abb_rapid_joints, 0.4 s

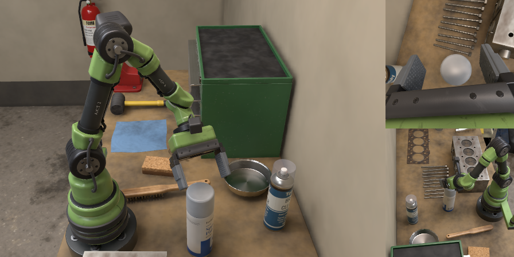R joints -22 16 131 -83 67 -59, 257 -41 245, 28 -70 -65, -93 -37 0, 89. Camera 218 -594 748, 2 83 -56, 100 -3 0
MoveAbsJ [-22.0,15.7,131.4,-82.7,66.7,-59.0], vmax, fine, tool0;
g_MoveTo 89.4;

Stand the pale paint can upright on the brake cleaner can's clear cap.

MoveAbsJ [-22.0,19.0,133.6,-85.3,64.0,-52.1], vmax, fine, tool0;
g_MoveTo 94.0;
